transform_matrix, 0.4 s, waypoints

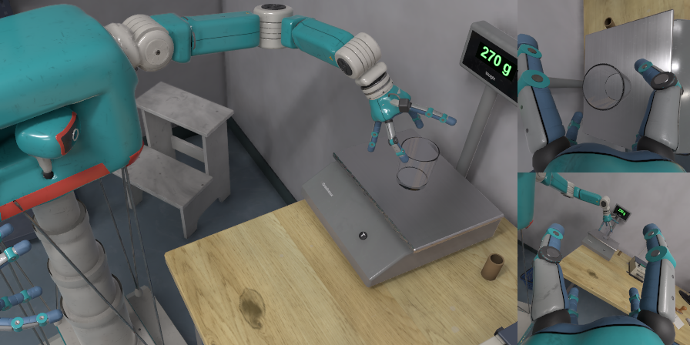R 428 -109 1212, -6 100 -7, 96 4 -29, 126, tips 0 -73 123, 72 0 123, 0 72 123, -72 0 123. L 469 644 1097, 58 29 -76, 45 -89 0, 107, tips 0 61 123, 95 0 109, 0 -60 123, -95 0 109. Camera 940 -101 1785, -58 43 -69, 59 80 0
right matrix: 0.290 0.955 -0.063 0.428 0.085 0.040 0.996 -0.109 0.953 -0.294 -0.070 1.212; gripper: 0.126; thumb: 0.000 -0.073 0.123; index: 0.072 0.000 0.123; middle: 0.000 0.072 0.123; ring: -0.072 0.000 0.123
left matrix: 0.673 0.452 0.585 0.469 0.343 -0.892 0.295 0.644 0.655 0.002 -0.756 1.097; gripper: 0.107; thumb: 0.000 0.061 0.123; index: 0.095 0.000 0.109; middle: 0.000 -0.060 0.123; ring: -0.095 0.000 0.109

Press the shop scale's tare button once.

right matrix: 0.290 0.955 -0.063 0.427 0.085 0.040 0.996 -0.109 0.953 -0.294 -0.070 1.211
left matrix: 0.685 0.452 0.571 0.451 0.348 -0.892 0.288 0.567 0.639 0.002 -0.769 1.099; index: 0.096 0.000 0.108; ring: -0.096 0.000 0.109
